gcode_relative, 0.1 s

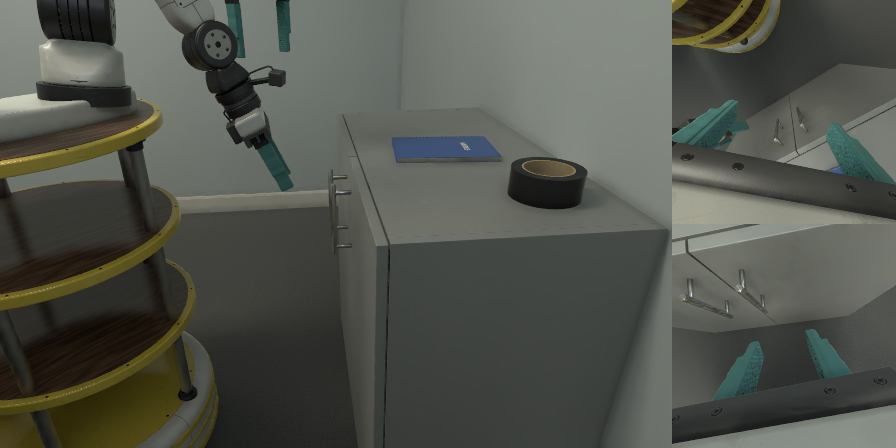R 461 305 800, 23 33 -91, 78 -63 -3, 55. L 315 405 1015, 0 0 -100, 0 100 0, 110. Camera 1101 -267 1114, -60 67 -44, 75 66 -2

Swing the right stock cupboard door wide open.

T1 G91 G1 X-0.3 Y14.7 Z-16.1 A0.2 B-1.2 C2.7 S49.8
